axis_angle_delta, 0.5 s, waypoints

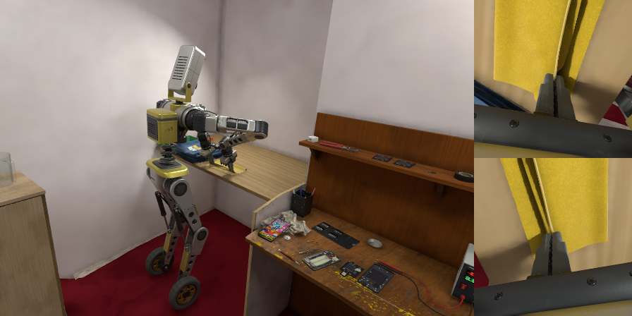R 337 -128 853, 39 13 -91, 90 17 41, 2. L 305 41 852, 40 2 -91, -90 -17 -40, 2. Base. Camera -720 -1420 1492, 61 72 -32, 77 -63 6

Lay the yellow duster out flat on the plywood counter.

right position: -0.4 -0.1 0.0; rotation: -0.14 0.99 -0.01 3.0; gripper: 2.0
left position: -0.5 -0.1 -0.1; rotation: -0.22 0.97 0.00 3.1; gripper: 1.6
base: 0.0 0.0 0.0
